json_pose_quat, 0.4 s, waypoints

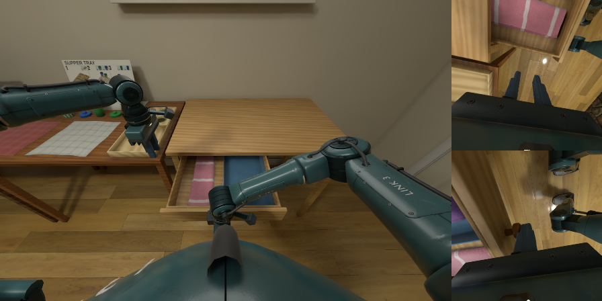R 313 11 33, 5 0 -100, -100 -1 -5, 0. L 491 246 239, 1 -1 -100, -100 0 -1, 26. Base. Head 0 43. Camera 112 0 594, 73 0 -68, 0 -100 0
{"right": {"position": [0.313, 0.011, 0.033], "rotation": [0.017, -0.712, 0.702, -0.016], "gripper": 0.000}, "left": {"position": [0.491, 0.246, 0.239], "rotation": [0.002, -0.707, 0.707, -0.008], "gripper": 0.026}, "base": [0.000, 0.000, 0.000], "head": [-0.001, 0.751]}

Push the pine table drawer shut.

{"right": {"position": [0.414, 0.012, 0.032], "rotation": [0.091, -0.704, 0.699, -0.088]}, "head": [-0.001, 0.750]}
